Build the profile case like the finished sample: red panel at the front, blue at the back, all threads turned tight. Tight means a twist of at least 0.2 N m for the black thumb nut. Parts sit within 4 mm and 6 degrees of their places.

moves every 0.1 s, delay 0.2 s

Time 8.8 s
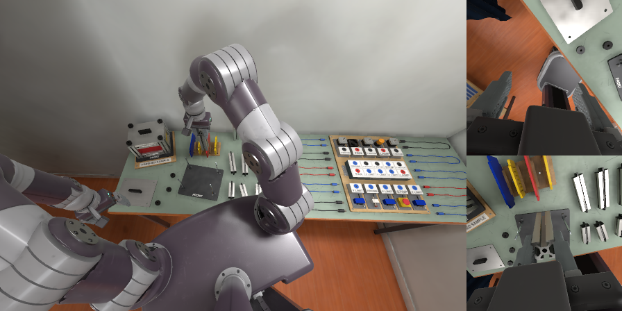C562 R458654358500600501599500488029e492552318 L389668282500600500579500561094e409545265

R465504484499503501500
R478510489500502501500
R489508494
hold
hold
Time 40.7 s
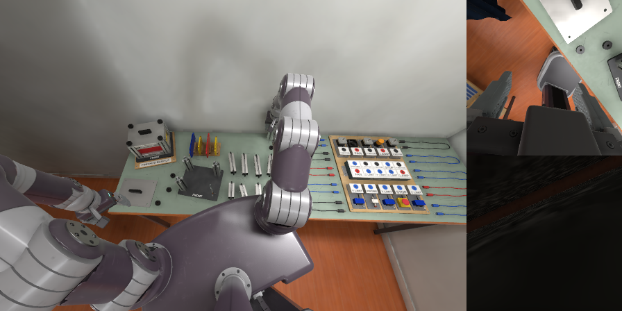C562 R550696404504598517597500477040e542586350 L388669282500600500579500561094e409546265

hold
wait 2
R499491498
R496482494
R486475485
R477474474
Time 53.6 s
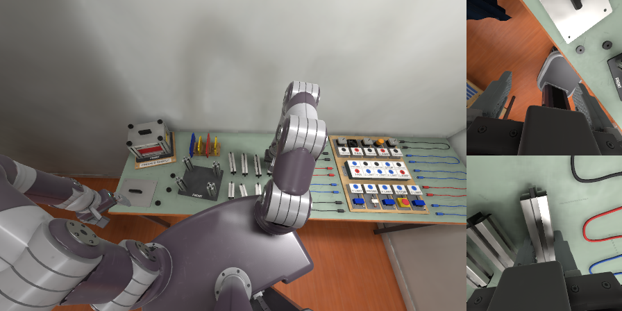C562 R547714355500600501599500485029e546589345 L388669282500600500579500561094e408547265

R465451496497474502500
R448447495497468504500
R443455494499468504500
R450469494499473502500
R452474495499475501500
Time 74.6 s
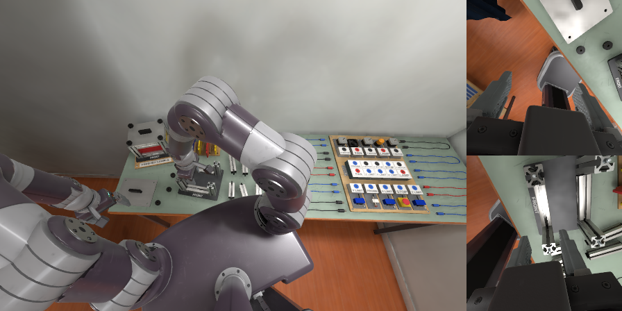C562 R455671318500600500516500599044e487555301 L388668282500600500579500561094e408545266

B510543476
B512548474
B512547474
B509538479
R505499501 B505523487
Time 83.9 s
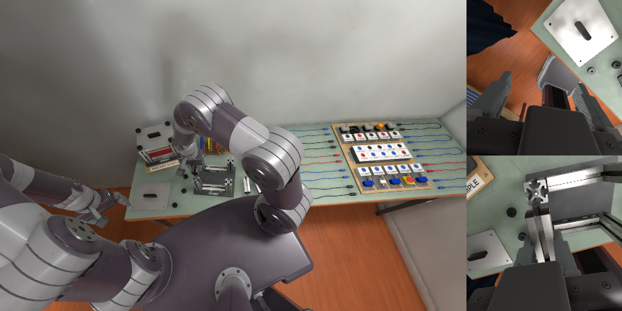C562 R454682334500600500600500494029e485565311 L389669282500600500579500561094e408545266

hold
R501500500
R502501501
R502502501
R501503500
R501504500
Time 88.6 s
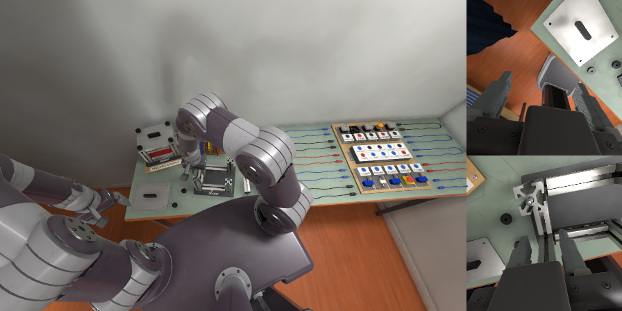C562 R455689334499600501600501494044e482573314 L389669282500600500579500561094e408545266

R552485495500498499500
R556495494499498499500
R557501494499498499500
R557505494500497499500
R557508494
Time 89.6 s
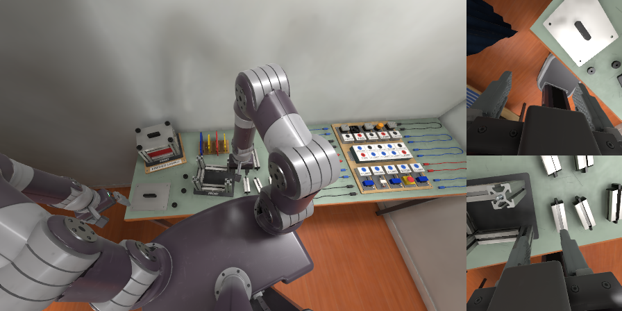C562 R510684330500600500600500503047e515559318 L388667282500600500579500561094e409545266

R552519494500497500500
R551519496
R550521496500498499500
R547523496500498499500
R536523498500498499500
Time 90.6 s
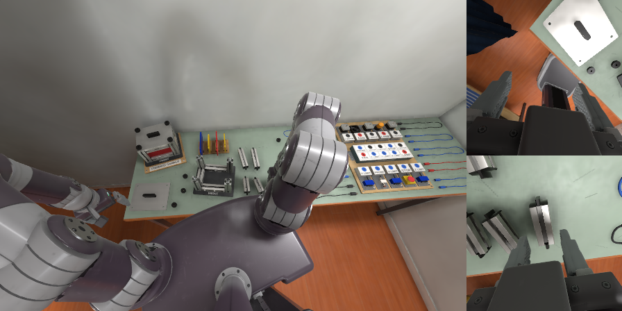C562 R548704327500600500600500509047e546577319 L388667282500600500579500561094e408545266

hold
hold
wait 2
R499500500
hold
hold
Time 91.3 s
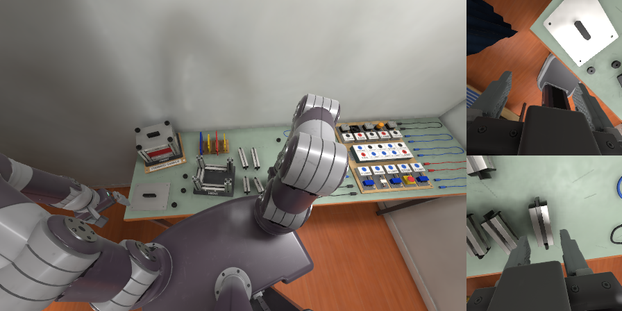C562 R548704328500600500600500508047e546578319 L388667282500600500579500561094e408545266

hold
R500510498
R500521498
R500525498
R501522499
R500513499
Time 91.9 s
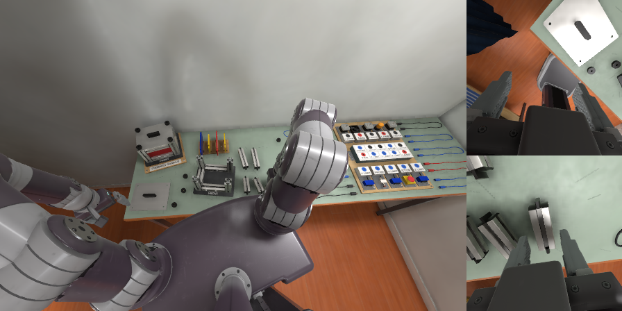C561 R548710328500600500600500509047e546585319 L388667282500600500579500561094e408545266

hold
hold
R500499499500500500473
hold
hold
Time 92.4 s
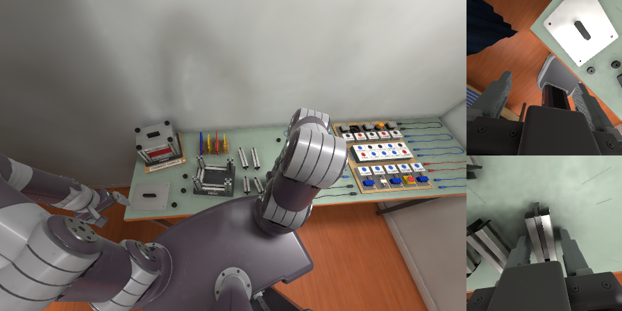C562 R548715327500600500600500508047e546588319 L388667282500600500579500561094e408545266

hold
hold
hold
R499487500
R496475500
R485465501500501500500
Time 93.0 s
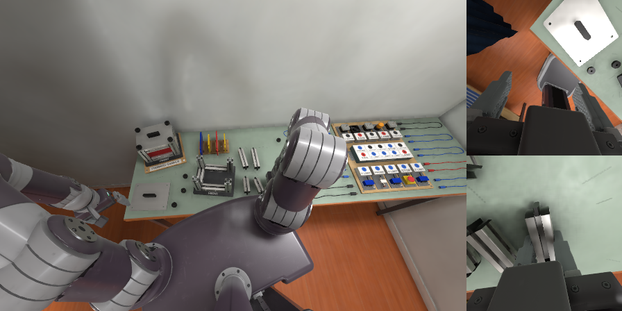C562 R548713327500600500600500508029e545587318 L388667282500600500579500561094e408545266

R473461502500503500500
R464460503500504500500
R459463503500503501500
R456468503500503501500
R455471502500504501500e463470518 Le500500499
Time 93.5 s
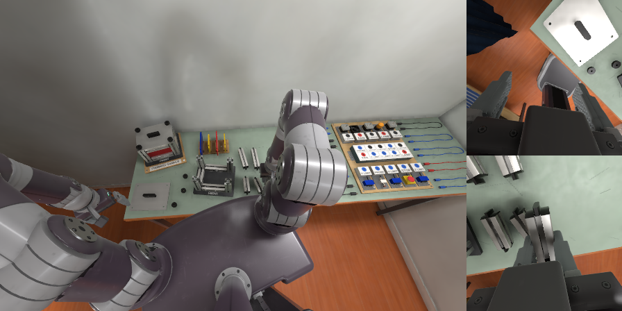C561 R533693329501600500600499504029e533568317 L388667282500600500579500561094e408545266

R454473502500504501500
R454476503500503501500
R453479504499503500500
R452480504499503500500
R458486504500503501500
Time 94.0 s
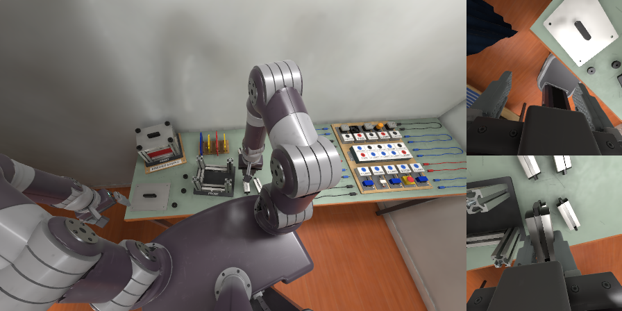C562 R509681331500600500600500498029e514555318 L388668282500600500579500561094e409546266

R468494502
R475499502500502501500
R482505502
R491513500
R497512499
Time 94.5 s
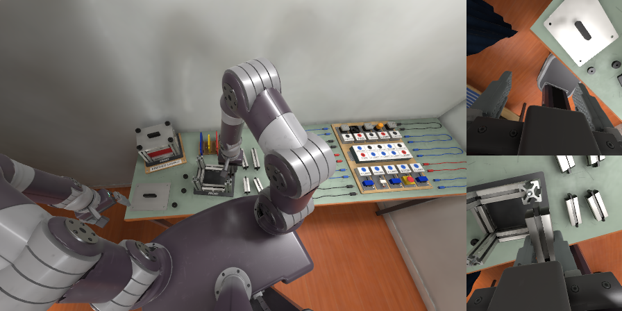C562 R492678332500600500600500494029e504555315 L388668282500600500579500561094e409545266

Re474496541
R501500499e476492538
Re476492538
hold
hold
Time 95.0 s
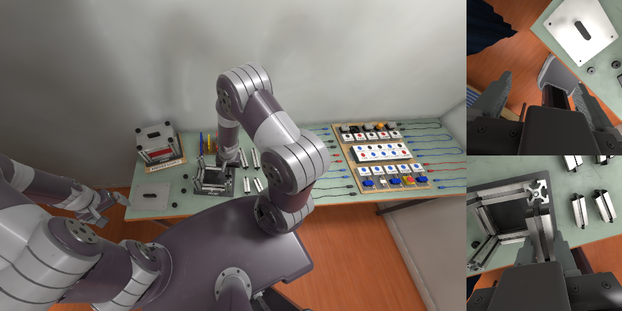C562 R491682332500600500600500494029e503558316 L388668282500600500579500561094e409545266

hold
R501500500
R502502500
R502504500
R501504500
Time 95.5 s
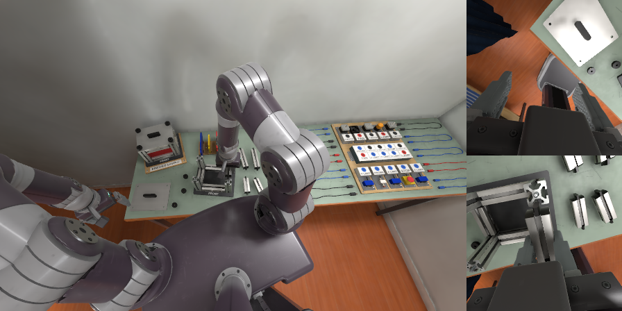C562 R491682332500600500600500494029e503558317 L388668282500600500579500561094e409545266

R501504500
R501505499
R501505499
R501504499
R501503499
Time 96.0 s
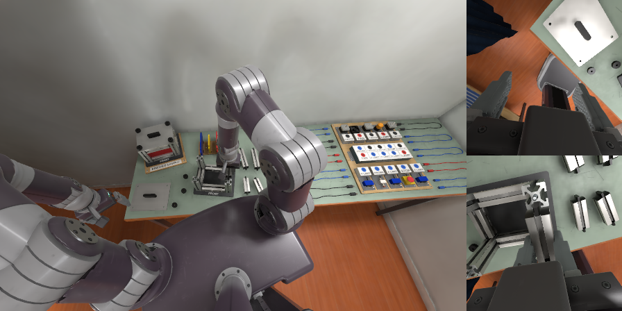C562 R492685332500600500600500494029e502561318 L388668282500600500579500561094e409545266

hold
hold
R501508500
R501518500
R501529499
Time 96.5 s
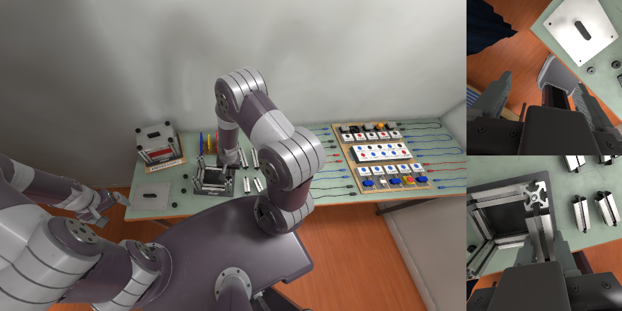C561 R492688332500600500600500494029e501563320 L388668282500600500579500561094e409545266

R501535499
R501538499e497537506 Le499500500
R501536499e500536501 Le498500500
R501528498
R501520499
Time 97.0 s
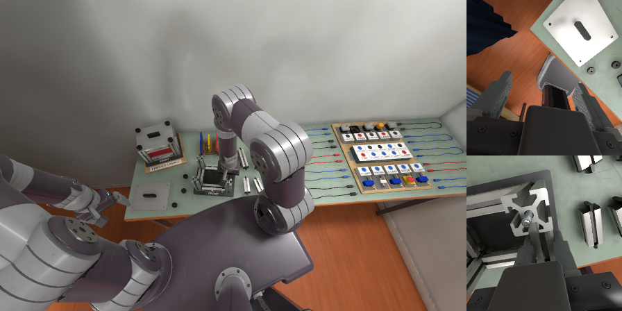C562 R492704332500600500600500494029e498576324 L389668282500600500579500561094e409545266

R501512499
R501507500
hold
hold
hold
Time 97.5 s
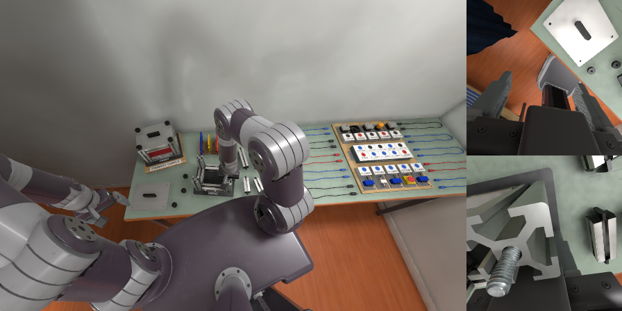C562 R492712332500600500600500494029e499586323 L389667282500600500579500561094e408544266

R501500499500500500515
hold
hold
hold
R500497499
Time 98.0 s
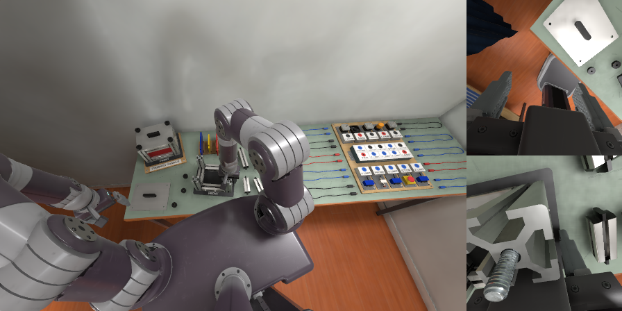C562 R492712332500600500600500494044e499586323 L388667282500600500579500561094e408544266

R500486500e499487501 Le499500500
R501473500e500474501 Le499500500
R501459499e501460500 Le501500500
R500450500
R498445502
R495447507499499500482
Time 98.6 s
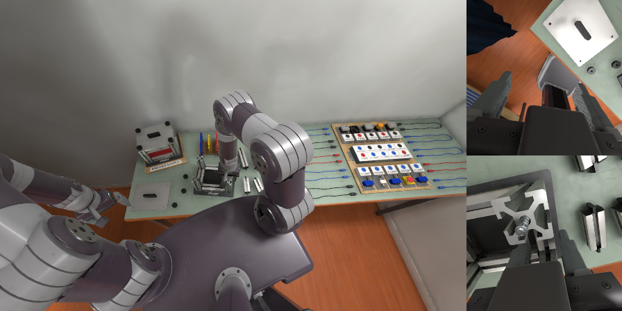C562 R492703332500600500600500494044e499577323 L388669282500600500579500561094e409546266

R486458519499497500500e504468492 Le501500500
R476470532499497500500
R470485540500497499500
R467496544500497500500
R466505544500496500500
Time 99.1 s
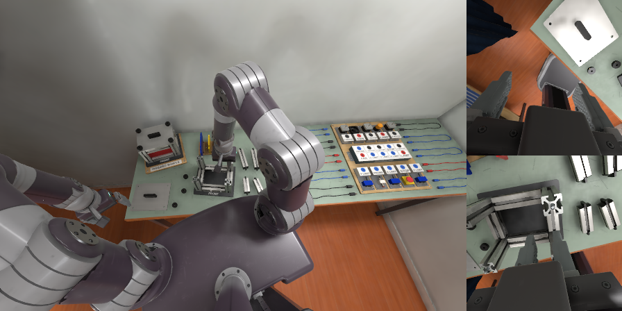C561 R484679342499600500600501497026e500559320 L388669282500600500579500561094e408547266

R466510543500496500500
R467513542501496501500
R468516542501497501500
R469519542501497501500
R470521540501497501500
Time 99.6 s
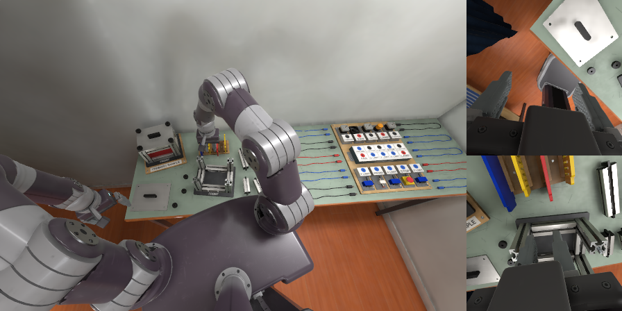C562 R466683365500600499600500504026e491574331 L389669282500600500579500561094e409546266

R475520533501497501500
R483517523
R492510511
R498503503
hold
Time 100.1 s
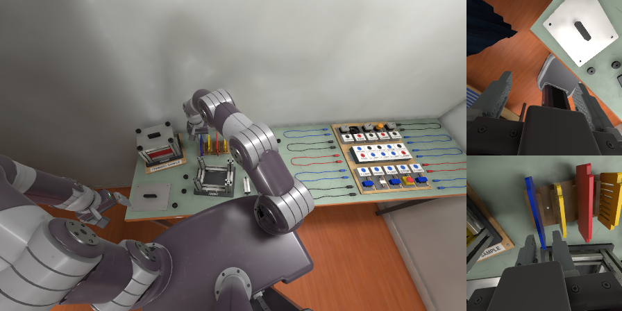C562 R453693381501600499600499508026e486594337 L389669281500600500579500561094e409546265

hold
R499506499501499500500
R498513499
R499520498500499500500
R500522499
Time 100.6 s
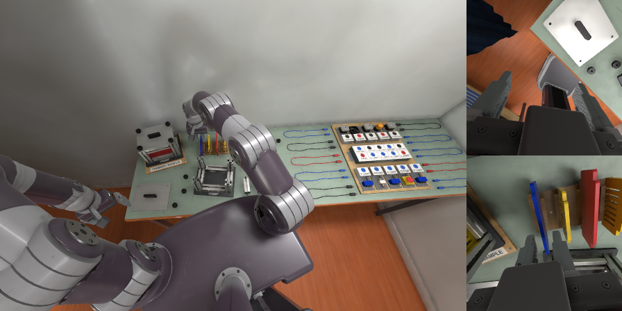C562 R452695381500600500600500509026e485596338 L389669282500600500579500561094e409546266

R501520499
R501514499
R501507499
hold
hold
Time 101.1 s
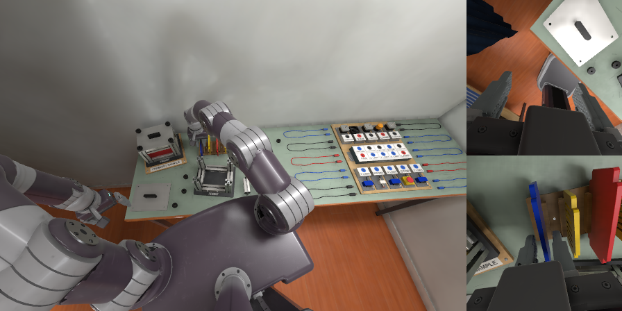C562 R452705381500600500600500509026e485604338 L389669281500600500579500561094e409546265

R501499499500500501474
hold
R501499500500500500500
hold
hold
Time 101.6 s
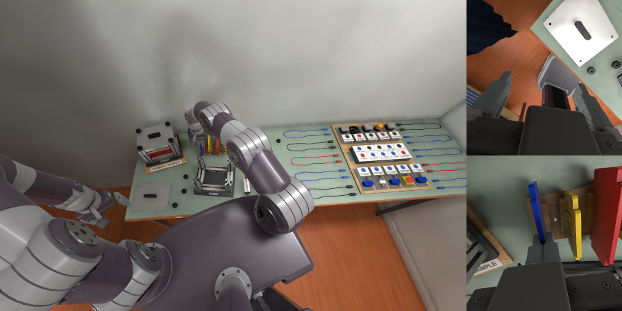C562 R452705381500600500600500509005e485604338 L389669282500600500579500561094e409546265

hold
hold
hold
R502499499
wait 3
R501486499
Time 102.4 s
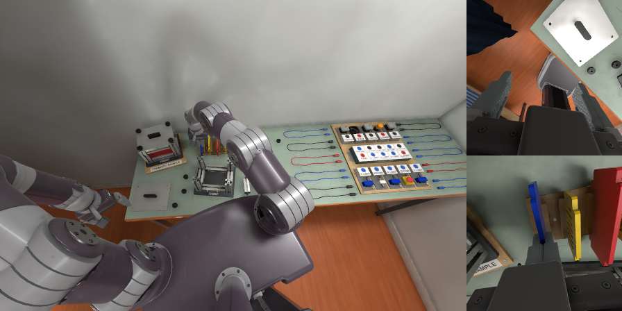C562 R452705381500600500600500509005e485604338 L389669281500600500579500561094e409546265

R501472499500498500500
R502459498500491500500
R504452496500482500500
R506448493500475500500
R509450489500472500500
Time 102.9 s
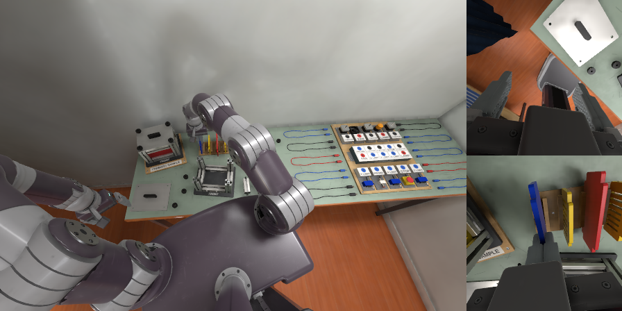C562 R452690380499600501598500522005e486590336 L389669281500600500579500561094e409546265

R512453484500471500500
R516454480499470500500
R520459475499470499500
R523464470500470499500
R526472465500469499500
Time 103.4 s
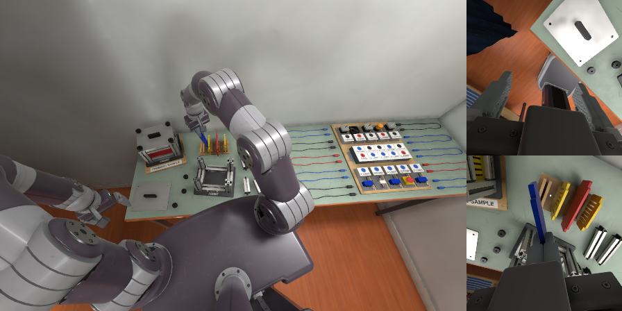C562 R459666372499600501574500568005e493566328 L389669281500600500579500561094e409546265

R529481463499470500500
R530495462499470500500
R529508463500471500500
R523525471500473499500
R516536481500477499500
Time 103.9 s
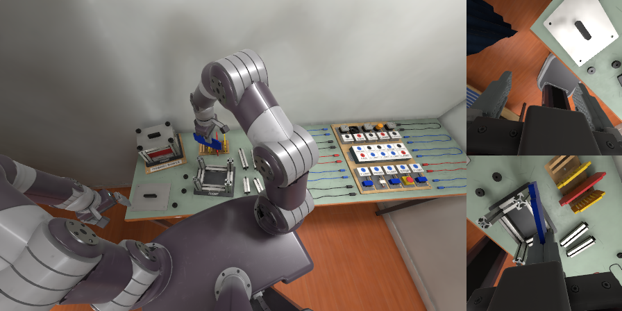C562 R473660354499600501528499596005e501552316 L389669282500600500579500561094e409546266

R508534491500486500500
R503525497500495500500
R502513499
hold
hold
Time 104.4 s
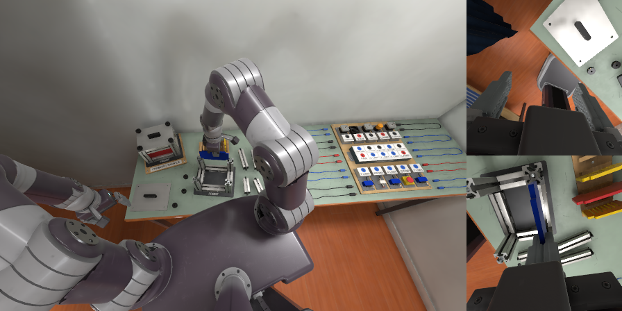C562 R477675349500600500506500600005e499559320 L389669282500600500579500561094e409546265

hold
hold
R500501500
R499502499
R500504499
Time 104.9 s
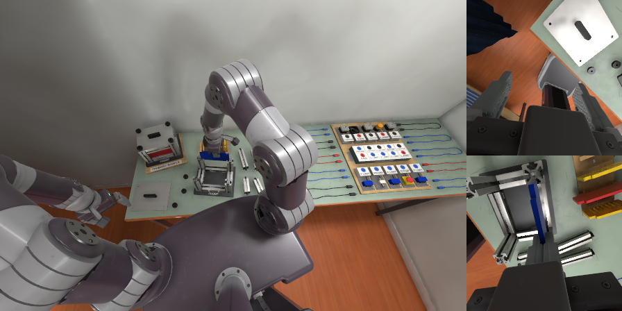C562 R477676349500600500506500600005e499559320 L389669282500600500579500561094e409546266

R501504499
R501504499
R501504499
R501499499
hold
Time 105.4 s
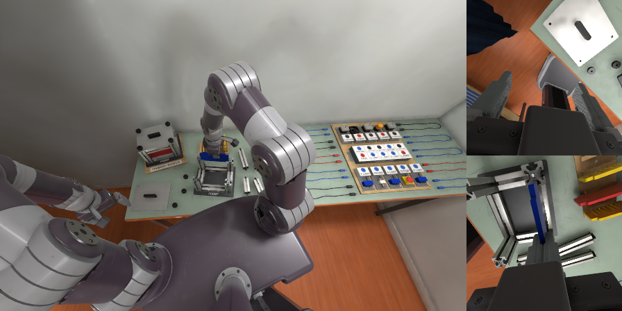C562 R477678349499600500506500600005e498560321 L389669282500600500579500561094e409546266

hold
hold
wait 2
R501499500
R501500501
R501500502
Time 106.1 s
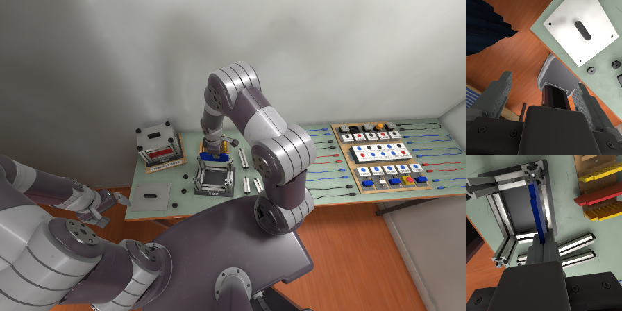C562 R477678349500600500506500600005e498560321 L389669282500600500579500561094e409546266

R501501502
hold
R501501499501500500500
R501501498
R501501497
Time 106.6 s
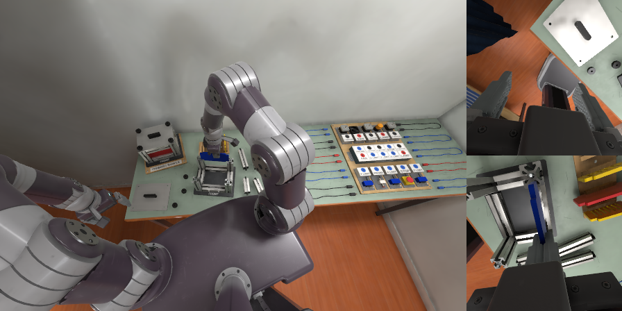C562 R477678349500600500506500600005e498561322 L389669282500600500579500561094e409546266

hold
hold
R501500499
R501508499
R501518500
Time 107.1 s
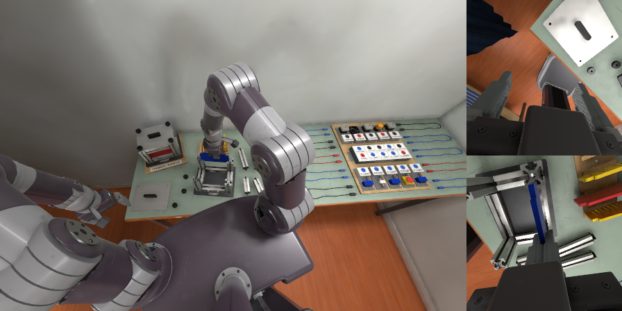C562 R477679349500600501506499600005e498561321 L389669282500600500579500561094e409546266

R501526500
R501530499
R501527499
R501520499
R501510499
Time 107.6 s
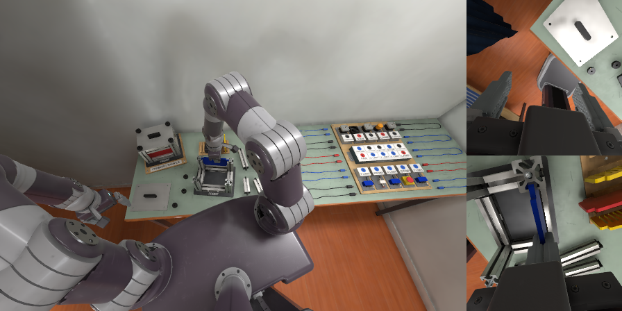C562 R477692349500600500506500600005e494571326 L389669282500600500579500561094e409546266

hold
hold
hold
R501500500
R501501500
R501503499
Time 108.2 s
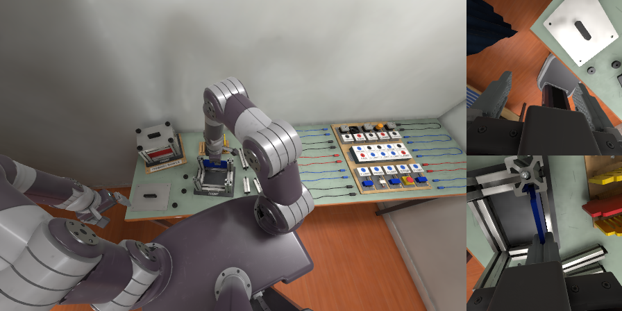C562 R477695349500600501506499600005e494574327 L389669282500600500579500561094e409546266

R501504499
R501505499
R501505499
R501503500
R501501500
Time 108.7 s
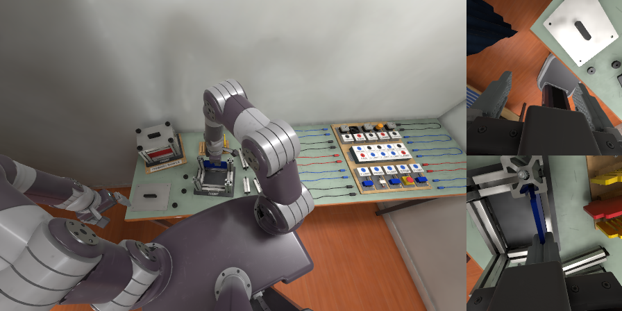C562 R477698349500600501506499600005e493576328 L389669282500600500579500561094e409546266

hold
hold
hold
R501499499500500500515
hold
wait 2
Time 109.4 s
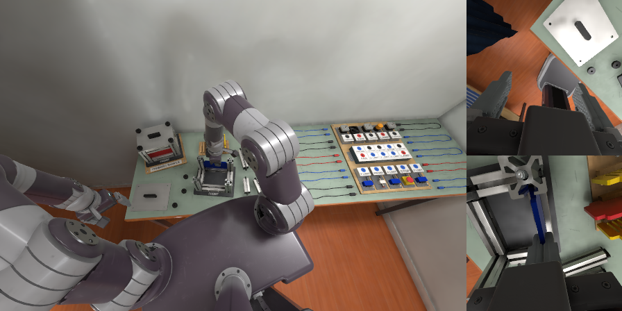C562 R477698349500600501506499600019e493576328 L389669282500600500579500561094e409546266

R501493500
R501483500
R500473502500505500500
R500468505500514500500
R500471513500523500506
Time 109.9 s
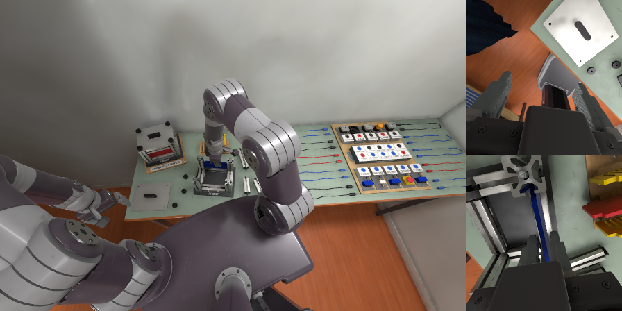C562 R477694349500600501507499600020e494571326 L389669282500600500579500561094e409546266

R499481524499531500500
R498493531499536500500
R498501534500538500500
R498505534500538500500
R499507533500538500500
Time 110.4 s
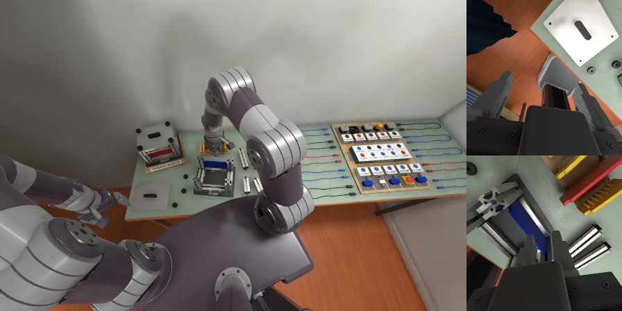C562 R476684360500600500555500584026e497569330 L388669282500600500579500561094e409546266

R499510532500537500500
R499513531501537500500
R498515528501534500500
R499515523501528500500
R500512516501518501500
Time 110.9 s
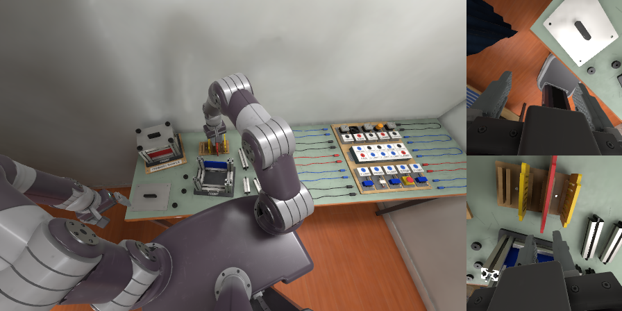C562 R474689377500600500595500530026e497581338 L389669282500600500579500561094e409546266

R500506506501508501500
hold
hold
hold
R500510500500499500500
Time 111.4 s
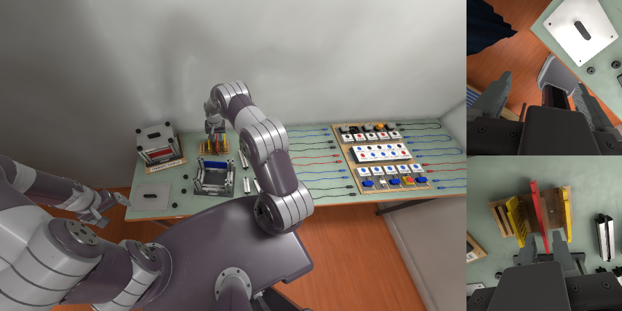C562 R474693383500600500600500508026e497586340 L389669281500600500579500561094e409546265

R499522500
R499527499500499500500
R500522499
R501513499
hold
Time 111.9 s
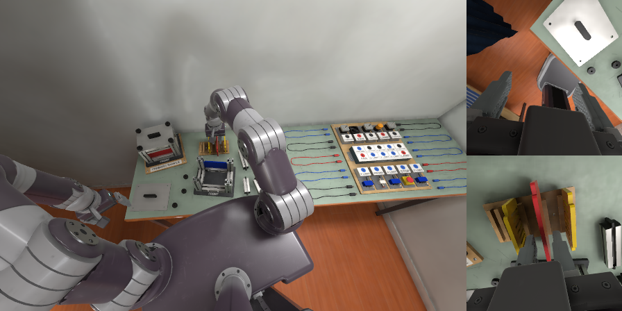C562 R473702383500600500600500509026e496594342 L389669281500600500579500561094e409546265

hold
R501499499500500500474
hold
hold
hold
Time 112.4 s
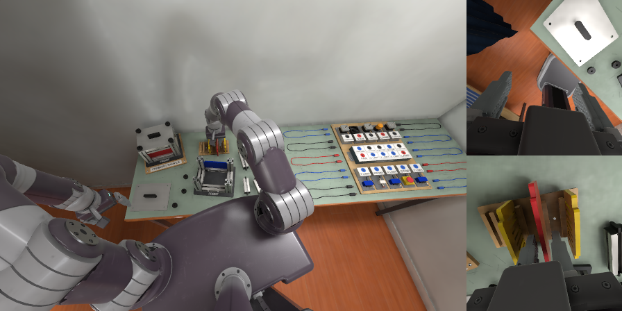C562 R474704383500600500600500509005e496595342 L389669282500600500579500561094e409546266

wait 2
R500488499
R500476498500499500500
R501465493500493500500
R501460485500487500500
R501460476500480500500
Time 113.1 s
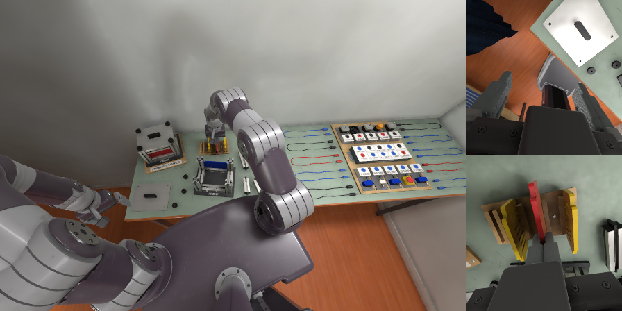C562 R473698382500600500599500511005e497587340 L389669281500600500579500561094e409546265

R502463467500475500500
R502466462499473499500
R501468460499473499500
R502471458499472500500
R502473456499472500500
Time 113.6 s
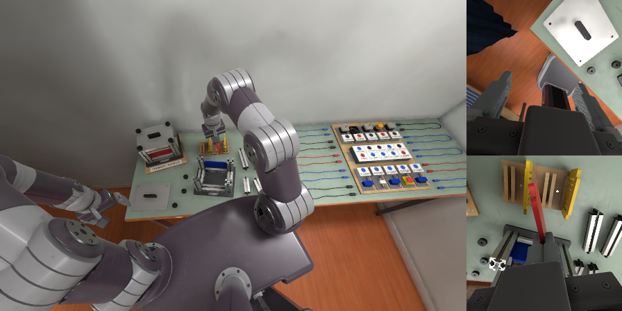C562 R474679368500600501587499549005e498566328 L389669282500600500579500561094e409546266

R502475454499472499500
R502477454499472499500
R502480453499472500500
R502484452499473500500
R502491451499472499500
